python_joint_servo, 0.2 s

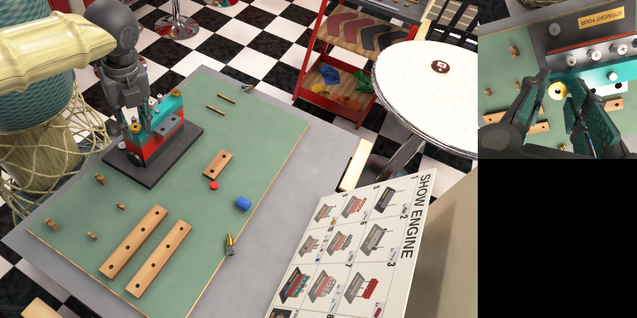R joints 116 31 80 121 111 82 -67, 551 17 184, 0 0 -100, 44 90 0, 30. Torso joints 558. Base. Camera 970 -282 724, -27 54 -80, 82 56 10
arm.servo_j([2.032, 0.539, 1.400, 2.114, 1.943, 1.437, -1.165])
arm.gripper.move(0.030)
torso.move(0.558)
base.move(0.000, 0.000, 0.000)

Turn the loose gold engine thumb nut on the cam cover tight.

arm.servo_j([1.979, 0.542, 1.456, 2.115, 1.914, 1.486, -1.606])
